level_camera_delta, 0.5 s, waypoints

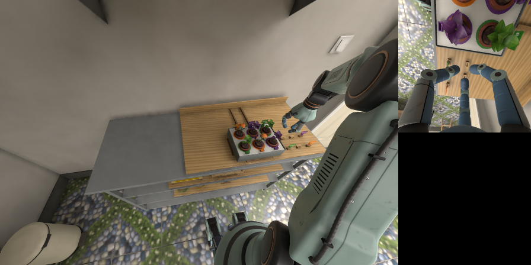R 462 519 432, -1 100 1, 20 -1 98, 23, tips 0 -19 146, 17 10 147, -17 10 146. Base. Camera 668, 0 79 61, 100 0 0

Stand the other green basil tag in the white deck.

R546549459500463499501t500500500i501500500m500500500 B500500500
